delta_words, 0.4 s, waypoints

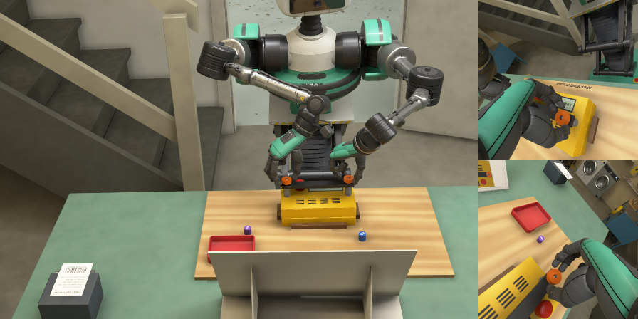R 67 1019 1540, 2 100 0, -96 2 -28, 30, tips 15 25 124, 24 70 125, 6 69 125, -10 41 66, -22 39 60. L 235 1019 1531, -1 100 1, 68 1 -73, 29, tips 15 -25 124, 24 -69 125, 6 -69 125, -10 -40 66, -21 -39 59. Base. Camera 1151, -3 53 85, 100 6 0

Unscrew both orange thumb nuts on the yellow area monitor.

R left 1 near 1 ccw 3 close 7t500501500i500495500m500493500r500500500l500500500 L right 1 down 1 ccw 2 close 8t500497500i500506500m500505500r500500500l500500500 B500500500
